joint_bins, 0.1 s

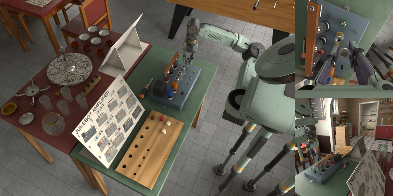R joints 91 106 -71 101 110 -104 -94, 594 -285 167, 0 1 -100, -94 -33 -1, 26. Torso joints 621. Base. Camera 303 780 1189, 29 -53 -79, -89 -46 -2

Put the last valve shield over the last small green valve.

126 127 125 118 125 128 119 31 128 128 128 128
